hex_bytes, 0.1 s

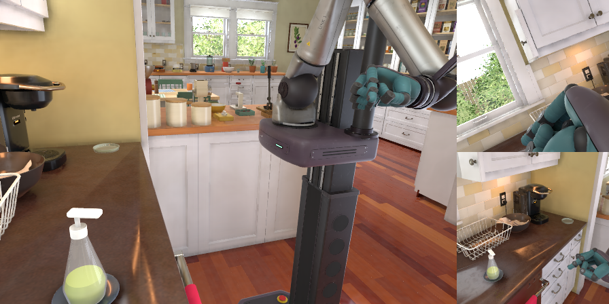R 240 71 529, -54 30 -79, -81 -42 40, 0, tips 21 44 80, 18 48 125, 6 43 74, -10 40 66, -22 38 60. Camera 429, 1 31 95, 100 -3 0

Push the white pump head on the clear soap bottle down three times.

78E8BE8C78147A4814FFF800800800800800800800800800800800800800800800
